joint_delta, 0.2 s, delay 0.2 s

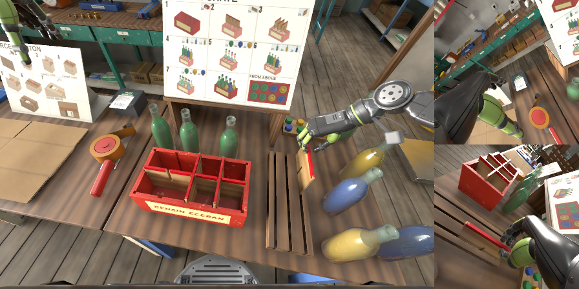R joints 92 69 -102 97 123 -59 -65, 441 -289 147, 0 0 -100, 17 98 0, 13, tips 15 34 123, 23 61 125, 6 62 125, -10 41 66, -21 39 59. L joints 106 63 -70 87 81 -90 23, 522 387 416, 0 0 -100, -100 -1 0, 96, tips 15 12 123, 21 -106 124, 4 -106 125, -13 -107 122, -28 -104 102. Torso joints 458. Base. Head 0 52. Camera 98 0 601, 62 0 -78, 0 -100 0

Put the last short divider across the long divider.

R479496498495498519487490t500503501i500492501m500492501r500500500l500500501 E500500
